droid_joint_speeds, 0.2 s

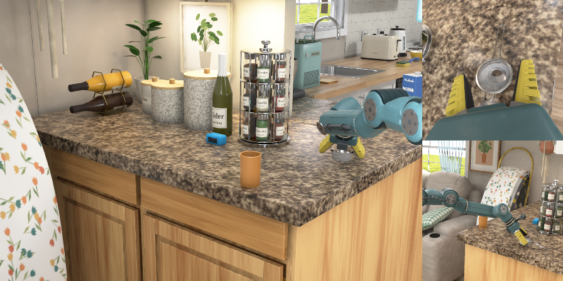R joints -56 49 25 3 -27 -40 -133, 492 520 958, 59 36 -72, 44 -89 -8, 92. Torso joints 431. Base. Camera -1059 -300 1473, 72 64 -27, 66 -75 0

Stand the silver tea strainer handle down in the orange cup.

[0.00, 0.14, -0.21, 0.01, -0.04, 0.03, 0.03, 0.00, 0.000, 0.000, 0.000, 0.00]
